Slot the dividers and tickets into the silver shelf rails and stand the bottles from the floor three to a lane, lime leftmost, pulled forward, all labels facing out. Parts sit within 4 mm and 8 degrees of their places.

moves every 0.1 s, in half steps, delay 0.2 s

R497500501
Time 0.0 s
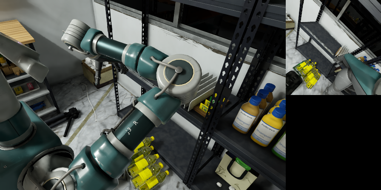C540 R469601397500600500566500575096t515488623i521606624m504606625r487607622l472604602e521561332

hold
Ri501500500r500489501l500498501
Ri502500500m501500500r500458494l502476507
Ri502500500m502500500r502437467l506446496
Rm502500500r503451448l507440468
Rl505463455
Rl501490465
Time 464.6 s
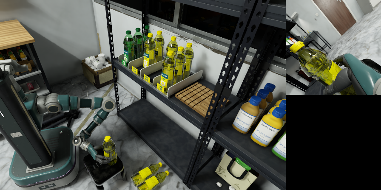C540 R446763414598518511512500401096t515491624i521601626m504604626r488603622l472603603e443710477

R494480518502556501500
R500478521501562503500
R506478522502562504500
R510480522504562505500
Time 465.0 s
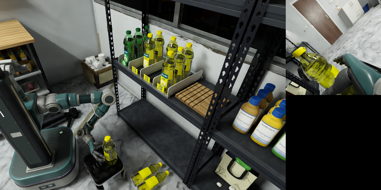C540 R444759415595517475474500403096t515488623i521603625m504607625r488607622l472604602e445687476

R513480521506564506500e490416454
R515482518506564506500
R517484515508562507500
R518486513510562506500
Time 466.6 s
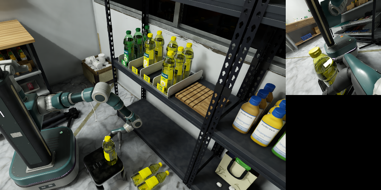C540 R454752419468557425408500540096t515488623i521603625m504607625r488607622l472604602e443665448

hold
R499498502
R495500497t500509501i500496500m500494500r500494500l500497502
R489500491m500489500r500490500
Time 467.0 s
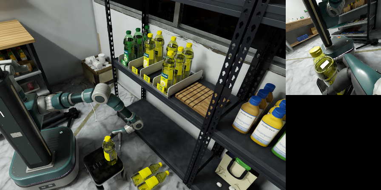C540 R454752419466558426409500542096t515488623i521603625m504607625r488607622l472604602e443665447

R485500486t500508501m500495500r500495500l500497502
R485500486m500495500r500496500l500496502
R490500489t500507500i501508498m500492500r500493500l500493503
Rt500511500m500488500r500489500l500490504
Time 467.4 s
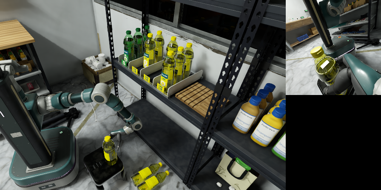C540 R451752417466558426409500541085t515498624i520596627m504598625r488599622l472600605e442664446

Rt500512500m500488500r500489500l500488503
R497498501t500512500r500489500l500489501
Rt500502500i500498500m500499499r500503500l499506498
Rt501516499i499490502m500496499l499510497
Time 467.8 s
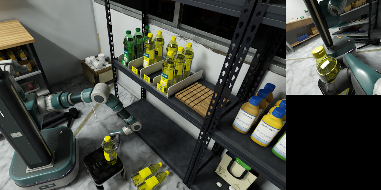C540 R450752416466558426409500541073t515508624i521604625m504589626r488585622l473583611e442664446

Rt502531496i499483504m500491499
Rt503537493i499482503m500488499r500500499
Rt502534493i500485502m501486499r500496500
Rt502537491i500482501m501485498r500495500l500497501
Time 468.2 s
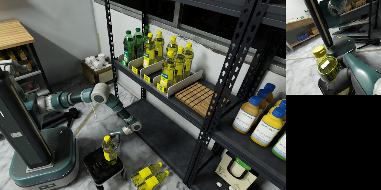C540 R451752416466558426409500541067t515512625i520596627m504590625r488591622l472593608e442664446

R500484500i500484501r500495500
R500454500t503538490i500485500
R499432513500494500500t505539490i500487500m500488498r500503500
R507424536498482499500t509538491i500489500m500486498r500503500e479450508
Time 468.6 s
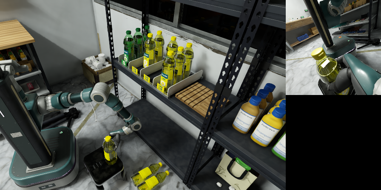C540 R451749416466558426409500541063t510511625i520591628m504588625r488585622l472590609e441661446

R512452563499464502500t508535491m501483498r500498500e488468525
R518496585499448502500m501481497r500495500e503496546
R518530596499440502500e513520556
R519540594500438500500t505534491i501488501r500501500e514530555
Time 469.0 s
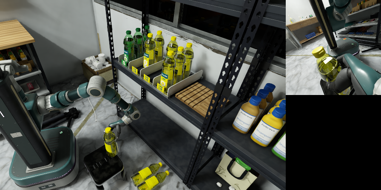C540 R454740428486557419401500517061t514514624i520591627m504590625r488587622l472590609e438653451

R517540589500438500500e516536549
R516538584500438500500
R515540581500436500500r500498500
R515540578500436500500
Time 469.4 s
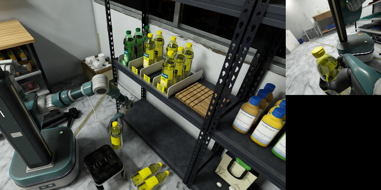C540 R460749445520557420403500476061t514514624i520591627m504590625r488588622l472590609e440658459

R514538575502438501500
R515536574502438501500
R515532574500436500500
R511526576500436500500
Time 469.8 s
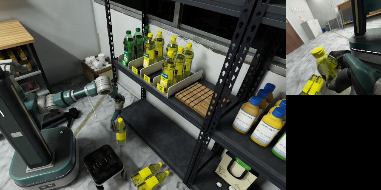C540 R465758463554557438425500434061t514514624i520591627m504590625r487587622l472590609e443666468

R507516576500436500500
R501508577500436500500
R495498580500436500500e504524505
R491486583500436500500e501518505
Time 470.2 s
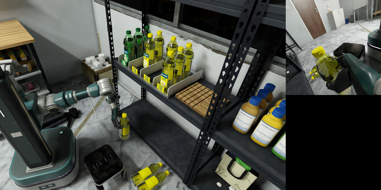C540 R469765481576558471464500407061t514514624i520591627m504590625r487587622l472590609e444673473

R485470586500438500500
R475456587500438500500
R467442587500438500500
R462430584500442500500t507534491r499500500
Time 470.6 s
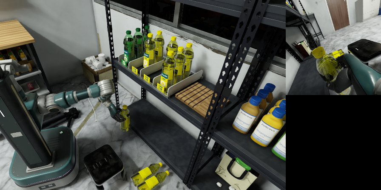C540 R467762501581558508511499401061t514514624i520591627m504590625r487587622l472590609e444676475

R456420579500448500500
R452414574501454498500
R449410567503458499500
R448406562502460501500
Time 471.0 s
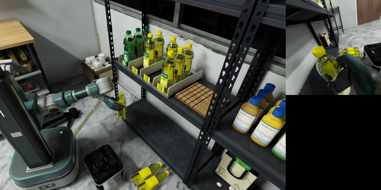C540 R458747520570558540550499414061t516514625i520591627m504590625r487587622l472590609e443670473

R446402557500462500500
R446402552500466500500
R446402549501468498500e482454483
R444400548503468499500e481460484
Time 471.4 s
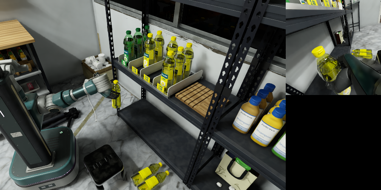C540 R446727535556558559573499432061t516514625i520591627m504590625r486587622l472590609e441662469

R443398546502470501500t504534491i501489501m500482498r501499500e485470482
R443396543502470501500
R444392541500470500500
R447390539501472498500
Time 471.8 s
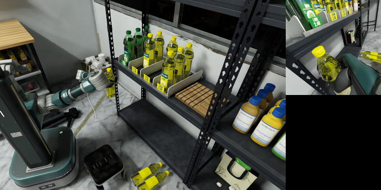C540 R432704547539559571588499452061t515514624i520591627m503590626r487587622l472590609e437653464

R451388536503472499500
R451386532502472501500
R457380526502472501500
R462378522503474499500
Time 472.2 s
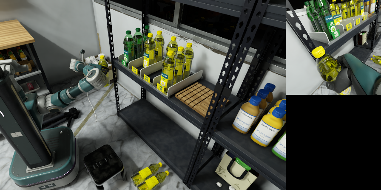C540 R421681556523559577596499472061t514514624i520591627m503590626r487587622l472590609e435648462

R472376512503476499500
R482374499503476499500
R499374481503480499500
R519380463502486501500
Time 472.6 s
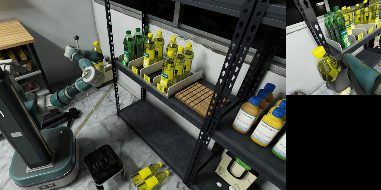C540 R415656559509559581599499490061t515514624i520591627m503590626r487587622l472590609e432643457

R537394445
R552412431
R564432422501504498500
R575448416501508498500
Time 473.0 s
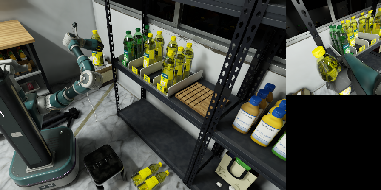C540 R420636550503559581600500496061t515514624i520591627m503590626r487587622l472590609e431643450

R577462413501512498500
R579470412501514498500
R581476413501514498500e512540456
R582478411500516500500
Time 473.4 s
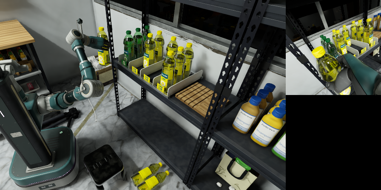C540 R439626530510558581599500488061t514514624i520591627m503590626r487587622l472590609e434651435

R583480414498516499500
R583480417499516497500i502489501m502482497r499499500
R587480419501514498500e507536476
R589480422500514500500
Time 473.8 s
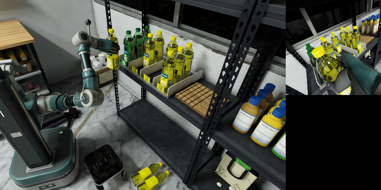C540 R458622510519558579597500477061t514514624i520591627m503590626r487587622l472590609e434658426

R592482429498516499500
R595478433499516497500
R600480440501514498500
R605482450501514498500
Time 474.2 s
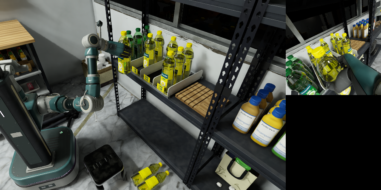C540 R476620496526558577595500468061t514514624i521591627m504590626r486587622l472590609e434662423

R608484478501512498500
R608484510499510497500
R605490543e512474570
R597496568501504498500t507534492
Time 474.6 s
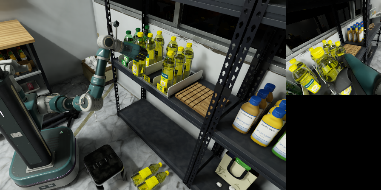C540 R503617487533558574591500459061t514514624i521591627m504590626r486587622l472590609e434658426

R588508579
R577520575
R563534562i500489501m500482498r501500500
R544546547
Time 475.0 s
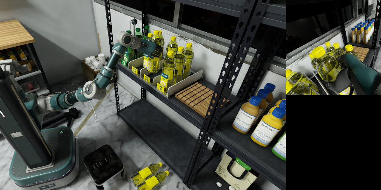C540 R524620501534559574591500458061t516514625i521591627m504590626r486587622l472590609e436652443

R527544532
R516532521
R506518513
R500508507
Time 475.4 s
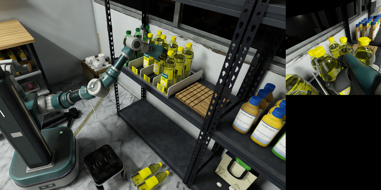C540 R532630508534558574591500458061t515515625i520592627m504590626r487587622l472590609e439657448

R498500503
R497496501
hold
hold
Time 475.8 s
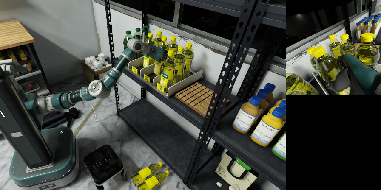C540 R533632509535558574591500458061t515515625i520592627m504590626r487587622l472590609e440658448

hold
hold
hold
R494494499
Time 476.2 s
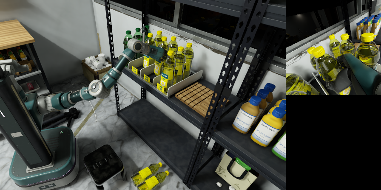C540 R533632509534558574591500458061t515515625i520592627m504590626r487587622l472590609e440658448

hold
hold
hold
R500498500502500497500
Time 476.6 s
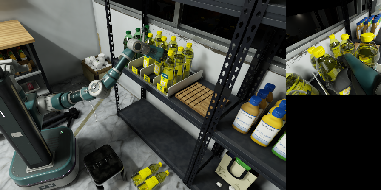C540 R533632509534558574591500458061t515515625i520592627m504590626r487587622l472590609e440658448

R503504502506500494500
R504510505506500494500
R501510505506500494500e512536500
R498508503t504533491i501489501r500499500e509532501
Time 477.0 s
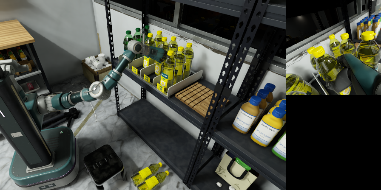C540 R534634510536555575591498458061t516515625i520592627m504590626r487587622l472590609e441662447

R496508500e505520499
R497504498e501512498
R497504498t504526495i501492501m500486499e503510499
Rt502509499i500497500m500495500e502506501
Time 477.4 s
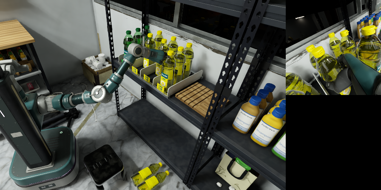C540 R534636510537553576591498458061t515515625i520592627m504590626r487587622l472590609e443667446

Rt500499500i500501500m500501500r500501500l500501500
Rt500499500m500501500r500502500
Rt501499500i500501501m500502500r500503500l500502499
R498500503t501499500i500501500m500502500r500503500l500502499
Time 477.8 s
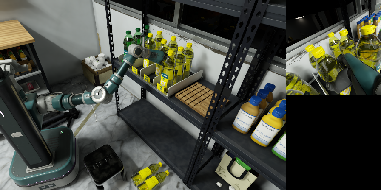C540 R534636510537553576591498458067t514511625i520594627m503592626r487588622l472591609e443667446

Rt501495500i501504500m500505500r500505500l500505498
Rt501487499i501507498m501507499r500507500l500507497
Rt500486499i502509497m501504499r500504500l499506498
Rt500492499i502509497m500500499
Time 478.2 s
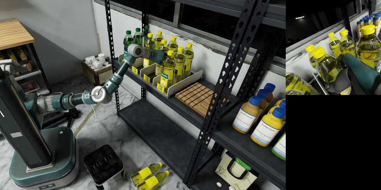C540 R534636510537553576591498458078t515505625i520600626m504598626r487594622l473594608e443667446

Rt500498500i502506498m500497500
Ri500502499m500497500
Ri499498501
Rm500497500
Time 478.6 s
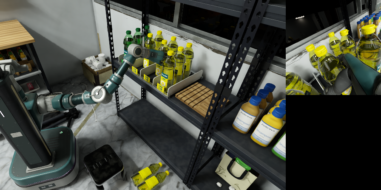C540 R534637510537553576591498458090t515498624i522608623m504597625r487596622l472597606e443667446

hold
R498500499i500495502m500500501r501499500l500499500
R503502495t500510501i500490503m500498500
R510504492t501525501i499484504m500494500r500499500
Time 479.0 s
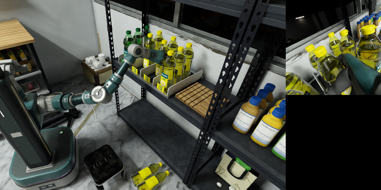C540 R534637510537553576591498458089t515498624i521607624m504596625r487596622l472596606e443667446

Rt502537497i499479504m500491500
Rt502530495i500482501m500490499r500496500l500497502
Rt499499499i501503499m500499500r500497500
Rt500513498i500497501m500495500r500497500
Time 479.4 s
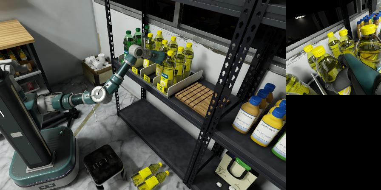C540 R536637509537553576591498458064t516513625i520593627m504591625r487594622l472595607e443667446

Rt501529494i500490501m500491499
Rt502535492i500483501m500490499
Rt503537490i500482500m500487498r500499500l500499500
Rt503537490i500483499m500485498r500495500l500496501
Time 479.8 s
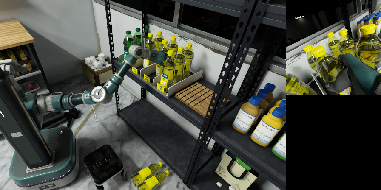C540 R536637509537553576591498458064t515512625i520592627m504590625r487591622l472593608e443667446

Rm500484498l500496501
R498492499
R497488501r500495500
R494484503501502498500
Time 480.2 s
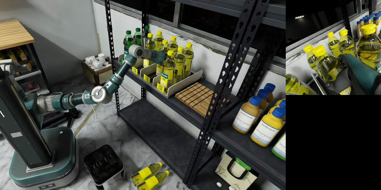C540 R536637509537554576591498458061t516515625i520590626m504590625r487588622l472588609e443667446

R491482507
R493490505501502498500
R495502501
hold
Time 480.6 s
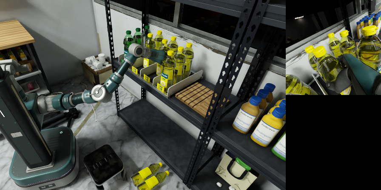C540 R536636510538553576590498456061t514515624i520590626m503590625r487587622l472588609e443665447

R496502500t504527494i501488500m501488499r500496500
R496502500t501509499i500496500m500496500r500499500
Rt499499500i500501500m500501500r500501500l500501500
Rt499499500r500502500l500502500
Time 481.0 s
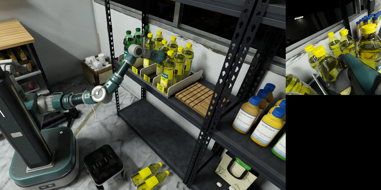C540 R535637510538553576590497456061t515514624i520590626m504590625r487588622l472588609e443667446

Rt499499500i500501501m500501500r500502500l500502500
Rt499499500i500502501m500502500r500502500l500502499
Rt500495499i500505500m500505500r500505500l500504498
Rt500487499i500507499m500510500r500509500l500507497
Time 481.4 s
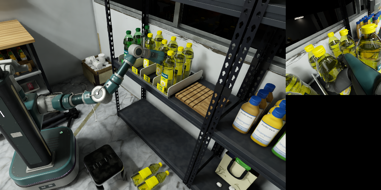C540 R535637510538553576590497456069t514511625i520595626m504594625r487590622l472590609e443667446

Rt501487500i501510497m500508500r500506500l499507498
Rt501492500i501509497m500502500r501501500l499506498
Ri502506497m500497500
Rm501495500
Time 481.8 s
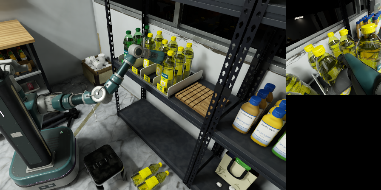C540 R535637510538553576590498456091t515498624i520606624m503602625r487597622l472596607e443667446

Ri501503499m501495500
Rm500496500
Ri500502499
Ri500499500
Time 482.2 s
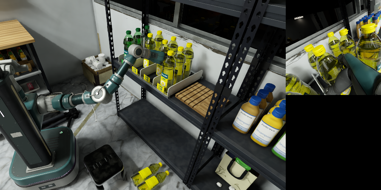C540 R535637510538553576590498456090t515498624i522609623m504597625r488596622l472596607e443667446

Ri500497501
Ri500496501
Ri500496502
Ri500496502
Ri500495501m500498500
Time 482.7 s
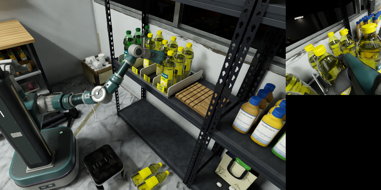C540 R535637510538553576590498456089t515498624i521607624m504596625r488596622l472596607e443667446

R499500502i499495501
Ri499496500
R500498500t500505501i500498501r500497500l500498501
R506498497t500513501i500495501m500497500
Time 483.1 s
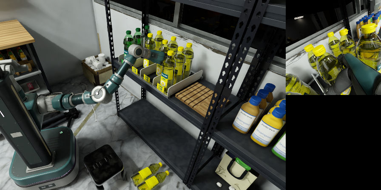C540 R536638510538553576590498456085t515498624i521601625m504596625r488596622l472596607e443667446

R507498495t501522500i500490502m500494500
Rt502533497i500483502m500490500r500498500l500499501
R499498497t502535493i500481500m500489499r500497500l500497501
Rt502536492i500481500m500487499r500497500
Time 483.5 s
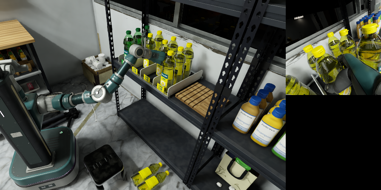C540 R537637510538553576590498456070t515509625i521595627m504592625r488593622l472594607e443666447

Rt502536491i500481499m500486499r500494500l500495501
Ri500481499m501485499r500494500
R498494499l500497501
R497488501r500495500
